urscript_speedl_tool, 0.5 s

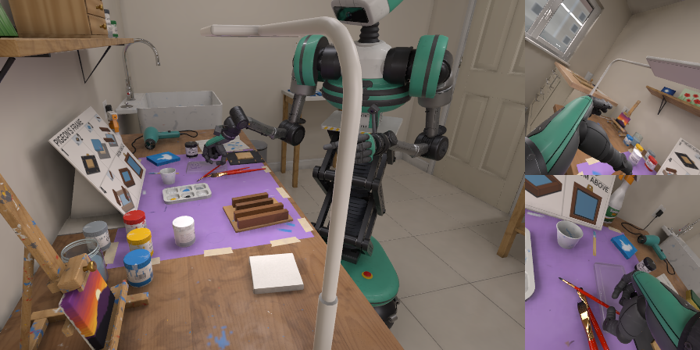R -179 446 1095, 0 100 0, -87 0 49, 7, tips 17 31 106, 18 63 108, 6 43 74, -10 40 66, -22 39 60. L 194 261 778, -98 12 -18, -13 35 93, 96, tips 15 12 123, 21 -106 124, 4 -106 125, -13 -107 122, -28 -104 102. Base. Camera 1223, 0 41 91, 100 -1 0

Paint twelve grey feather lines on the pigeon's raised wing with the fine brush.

speedl(in_tool([0.001, -0.002, 0.044, 0.00, 0.00, 0.00]), a=5) # right
rq_move(237) # right
set_thumb([0.000, 0.000, 0.000]) # right
set_index([0.000, 0.000, 0.000]) # right
set_middle([0.000, 0.000, 0.000]) # right
set_ring([0.000, 0.000, 0.000]) # right
set_little([0.000, 0.000, 0.000]) # right
speedl(in_tool([0.000, 0.000, 0.000, 0.00, 0.00, 0.00]), a=5) # left
rq_move(0) # left
set_thumb([0.000, 0.000, 0.000]) # left
set_index([0.000, 0.000, 0.000]) # left
set_middle([0.000, 0.000, 0.000]) # left
set_ring([0.000, 0.000, 0.000]) # left
set_little([0.000, 0.000, 0.000]) # left
set_base([0.000, 0.000, 0.000])
